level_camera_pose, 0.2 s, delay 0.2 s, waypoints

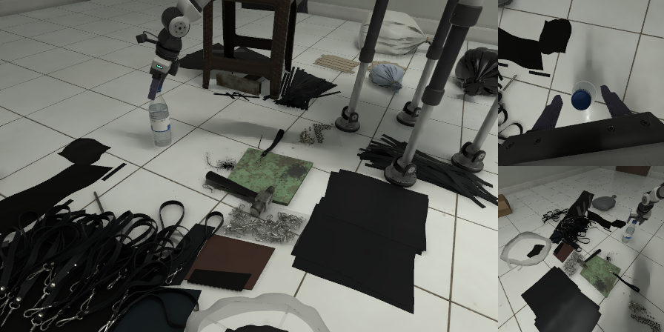R -277 451 981, -37 93 2, 5 0 100, 72. Camera 651, 3 60 80, 100 -4 0
R431613495463593502505500600072

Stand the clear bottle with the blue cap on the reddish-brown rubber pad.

R431613495463593502505499600021
